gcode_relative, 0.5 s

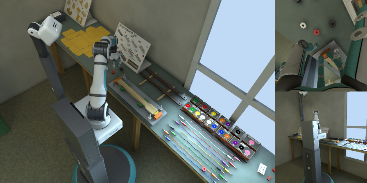R 520 425 139, 0 0 -100, -10 -100 0, 34, tips 0 -25 146, 113 -36 129, 15 20 146, -15 20 147, -113 -37 129. Base. Camera -273 -657 1446, 44 44 -78, 73 -68 3

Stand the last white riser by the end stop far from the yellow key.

G91 G1 X-17.0 Y86.2 Z-45.8 A-0.1 B0.2 C-5.4 S33.4
